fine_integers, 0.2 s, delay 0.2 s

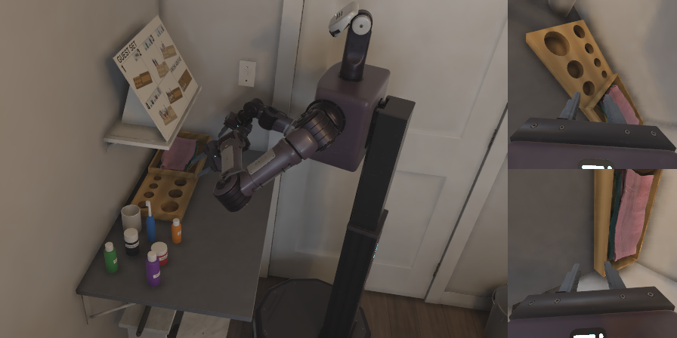R 558 -148 118, 55 4 -83, 78 34 53, 45. L 534 117 130, 71 21 -68, 69 -40 60, 45. Base. Camera -232 1370 1160, 32 -75 -57, -90 -44 7
55751,-14824,11764,15007,21752,4961,4482,53388,11700,13010,21689,15410,11015,4471,0,0,0

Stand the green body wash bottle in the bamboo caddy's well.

55756,-14821,11766,15004,21748,4966,4482,53283,14166,13105,24143,12803,12193,4971,-15,3,0
